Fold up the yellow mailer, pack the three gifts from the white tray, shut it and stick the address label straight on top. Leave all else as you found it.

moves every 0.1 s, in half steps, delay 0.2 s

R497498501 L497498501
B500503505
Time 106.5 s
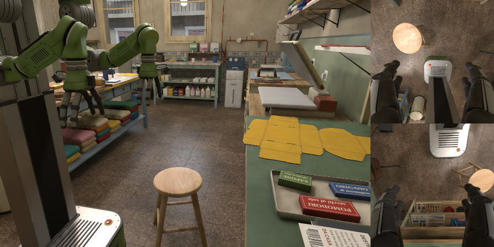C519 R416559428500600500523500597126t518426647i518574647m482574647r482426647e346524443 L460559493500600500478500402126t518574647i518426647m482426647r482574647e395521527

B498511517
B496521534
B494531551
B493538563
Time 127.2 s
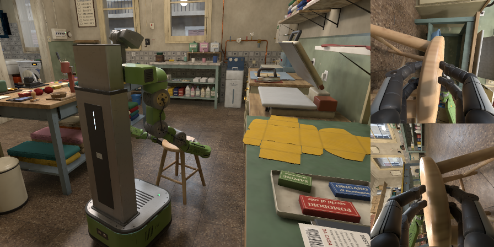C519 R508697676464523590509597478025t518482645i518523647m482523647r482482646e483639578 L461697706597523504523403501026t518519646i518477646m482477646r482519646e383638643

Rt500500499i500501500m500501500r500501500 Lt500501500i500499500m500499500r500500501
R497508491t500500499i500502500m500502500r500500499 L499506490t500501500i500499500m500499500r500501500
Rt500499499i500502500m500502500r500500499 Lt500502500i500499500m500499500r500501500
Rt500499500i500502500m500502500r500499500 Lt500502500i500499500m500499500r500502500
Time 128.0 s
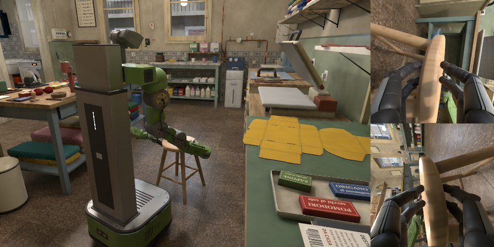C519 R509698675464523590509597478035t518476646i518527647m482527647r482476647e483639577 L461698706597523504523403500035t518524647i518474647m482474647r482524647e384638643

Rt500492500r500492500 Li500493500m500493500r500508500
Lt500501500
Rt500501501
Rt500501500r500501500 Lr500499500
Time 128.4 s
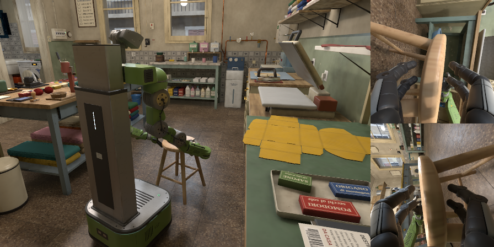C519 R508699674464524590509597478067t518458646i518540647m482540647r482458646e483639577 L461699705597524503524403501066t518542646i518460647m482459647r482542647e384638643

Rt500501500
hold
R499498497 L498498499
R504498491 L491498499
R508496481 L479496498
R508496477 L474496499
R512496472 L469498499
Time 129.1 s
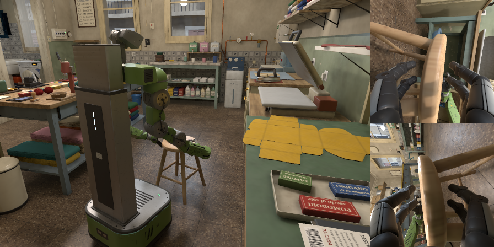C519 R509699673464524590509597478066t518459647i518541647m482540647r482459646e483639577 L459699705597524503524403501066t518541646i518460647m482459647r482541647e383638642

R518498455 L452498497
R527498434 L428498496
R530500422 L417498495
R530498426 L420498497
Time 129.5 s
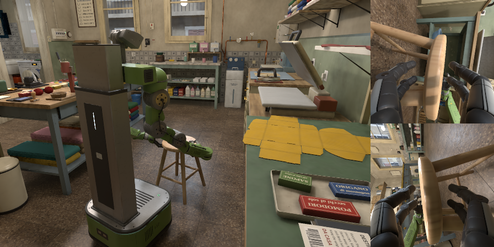C519 R511698667464524590509597478066t518459647i518541647m482540647r482459646e482639574 L453699705597524504524403501066t518541646i518459647m482459647r482541647e381639641

R519498453 L449498497
L479500498
hold
R500498500
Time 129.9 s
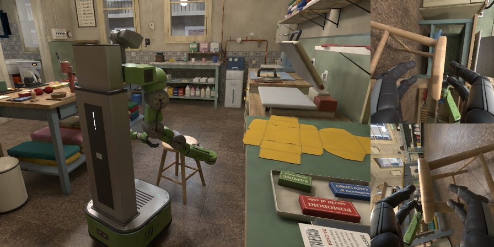C519 R516699653464524590509597478066t518459647i518541647m482540647r482459646e483639569 L438698705597524504524403501066t518541646i518459647m482459647r482541647e376638640

hold
R500496500 L500494500
R500490500e502490501 L500488500e501488503
R498482499e502480501 L501482498e501480503
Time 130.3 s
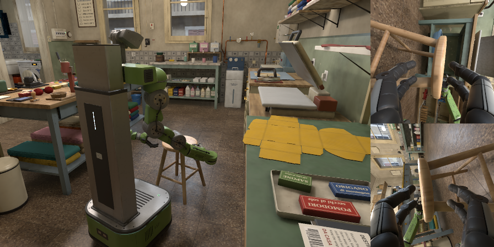C519 R517698654464524590509597478066t518459647i518541647m482540647r482459646e483639569 L438698705597524503524403501066t518541646i518459647m482459647r482541647e376638640

R499474497e502472501 L498476499e501474503
R500470500e502470501 L498470499e500470500
R500462500e502464501 L498462499e500464500
R500456500e500458500 L501456498e500458500
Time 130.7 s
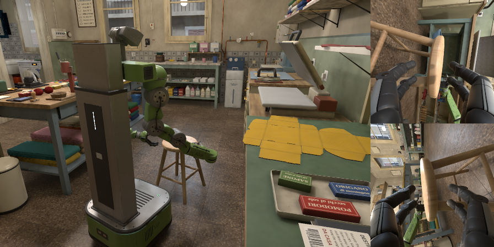C519 R517694653464524590509597478066t518459647i518541647m482540647r482459646e483634569 L438694705597524503524403501066t518541646i518459647m482459647r482541647e376633640

R499450497e498454499 L500450500e500454500
R498444499e497452498 L500444500e499452497
R498440499e497450498 L498442499e501450496
R500446500e500450500 L498444499e501450498
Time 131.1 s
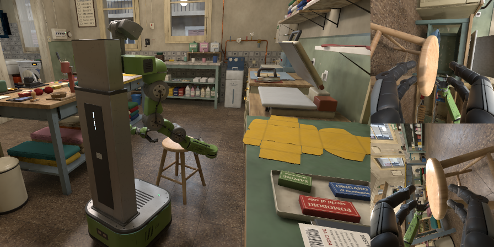C519 R517685653464524590509597478066t518459647i518541647m482540647r482459646e483628569 L438685705597524503524403501066t518541646i518459647m482459647r482541647e376627640

R500450500e502452501 L498450499e500450500
R500450500e502452501 L501450498e500452500
R498450499e500452500 L501452498e501452503
R499452497e502452501 L500452500e501452503
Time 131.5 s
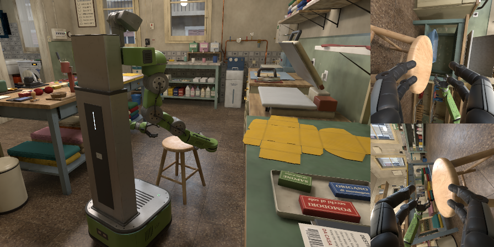C519 R517673654464524590509597478066t518459647i518541647m482540647r482459646e482615568 L438673705597524503524403501066t518541646i518459647m482459647r482541647e376614639

R499454497e502452501 L498452499e501454503
R500452500e502452501 L498452499e500452500
R500450500e502452501 L499452497e500452500
R500450500e500452500 L500450500e500452500
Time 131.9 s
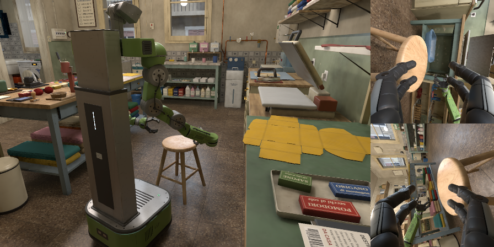C519 R517665653464524590509597478066t518459647i518541647m482540647r482459646e482608568 L438664705597524503524403501066t518541646i518459647m482459647r482541647e376607639

R498454499e502454501 L500452500e501454503
R498452499e500454500 L498452499e500454500
R498454499e502454501 L499454497e499454502
R501450498e502452501 L498452499e500452500
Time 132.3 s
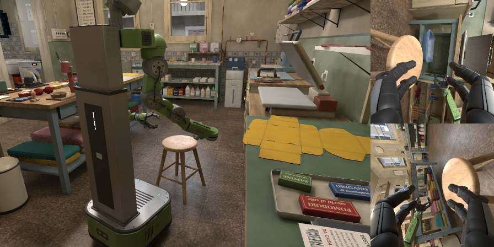C519 R516654654464524590509597478066t518459647i518541647m482540647r482459646e482595569 L438654705597524503524403501066t518541646i518459647m482459647r482541647e376595639

R499450497e500452500 L500450500e500452500
R500452500e502452501 L500452500e501452503
R498454499e502454501 L499452497e502452501
R498450499e500454500 L499450497e500452500
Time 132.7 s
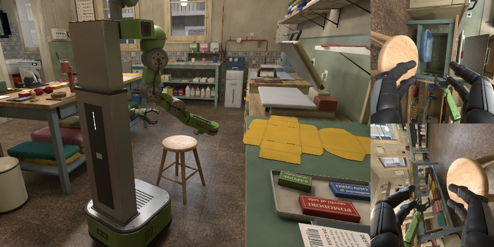C519 R517644653464524590509597478066t518459647i518541647m482540647r482459646e482586568 L438644705597524503524403501066t518541646i518459647m482459647r482541647e376585639

R499448497e500452500 L498448499e500452500
R498450499e502452501 L500450500e501452503
R500454500e503452502 L500454500e501454503
R500454500e502454501 L498454499e501454503
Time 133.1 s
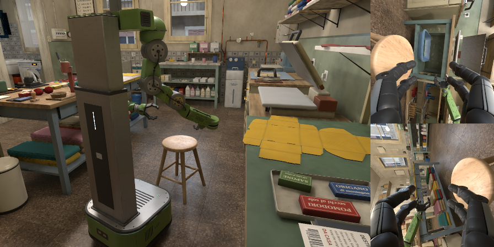C519 R517634653464524590509597478066t518459647i518541647m482540647r482459646e482576568 L438634705597524503524403501066t518541646i518459647m482459647r482541647e376575639

R498454499e502456501 L498454499e500454500
R498454499e500454500 L499454497e500454500
R499452497e500454500 L499452497e500454500
R501452498e502454501 L498452499e501454503
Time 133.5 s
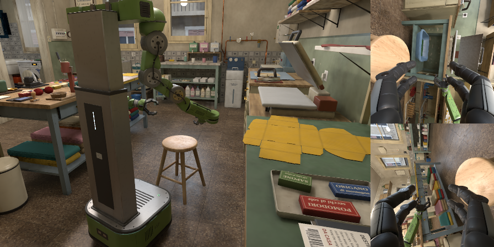C519 R516625654464524590509597478066t518459647i518541647m482540647r482459646e482567569 L438625705597524503524403501066t518541646i518459647m482459647r482541647e376566639

R500452500e502454501 L500452500e501454503
R498454499e502454501 L500454500e501456503
R498456499e502456501 L499456497e502456501
R499456497e500456500 L499456497e500456500
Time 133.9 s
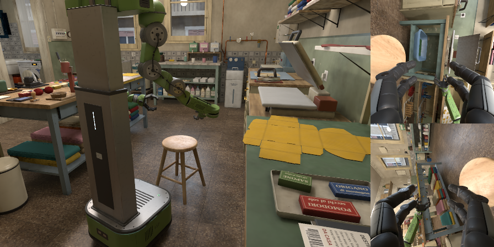C519 R517617654464524590509597478066t518459647i518541647m482540647r482459646e482559569 L438616705597524503524403501066t518541646i518459647m482459647r482541647e376559639

R498454499e500456500 L499454497e500456500
R498454499e502456501 L498454499e501456503
R498456499e502456501 L498456499e501456503
R501462498e503458502 L500462500e501458506
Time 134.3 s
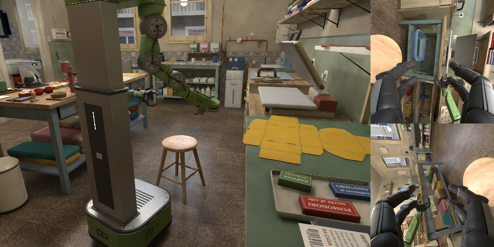C519 R516606654464524590509597478066t518459647i518541647m482540647r482459646e482548568 L438606705597524503524403501066t518541646i518459647m482459647r482541647e376547639

R501468498e505462503 L500468500e501462506
R500474500e505468503 L498474499e501470506
R498480499e502478501 L498480499e501478503
R497488498e500490500 L499488497e500488500
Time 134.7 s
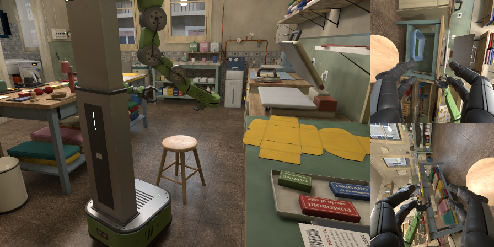C519 R517600654464524590509597478066t518459647i518541647m482540647r482459646e483540569 L438600705597524503524403501066t518541646i518459647m482459647r482541647e376540640

hold
hold
hold
R501494498e502496501 L498494499e500498500
R501484498e502486501 L498484499e499486502
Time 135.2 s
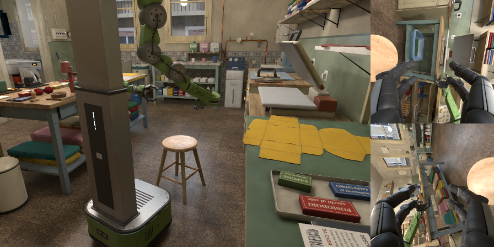C519 R516599654464524590509597478066t518459647i518541647m482540647r482459646e483539569 L438599705597524503524403501066t518541646i518459647m482459647r482541647e376538640

R498468499e498472499 L498468499e500472500
R498452499e494462498 L498452499e501462496
R498450499e497458498 L499450497e501458496
R499452497e500456500 L499452497e501456498
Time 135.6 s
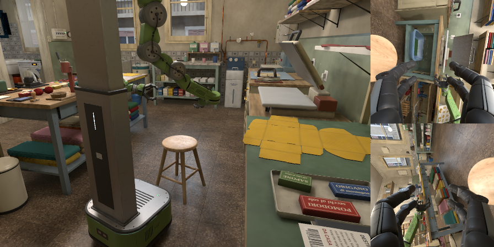C519 R517596654464524590509597478066t518459647i518541647m482540647r482459646e483536569 L438596705597524503524403501066t518541646i518459647m482459647r482541647e376536640

R499456497e502456501 L501456498e501456503
R500458500e502456501 L500458500e501458503
R500468500e505460503 L498468499e500462507
R498482499e507474504 L498482499e500474507
